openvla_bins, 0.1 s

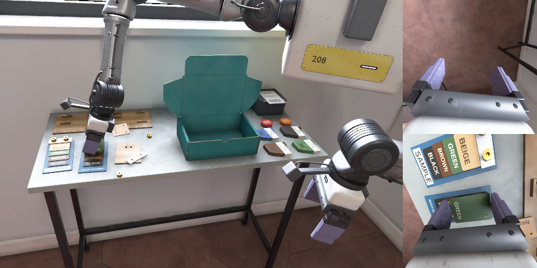R -349 22 932, -44 79 42, -21 -55 81, 79. L 233 159 585, -24 80 55, 16 -53 84, 94. Base. Camera 1395, 8 -83 -54

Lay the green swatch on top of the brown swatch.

129 129 128 128 128 128 183 128 128 128 128 128 128 255 128 128 128
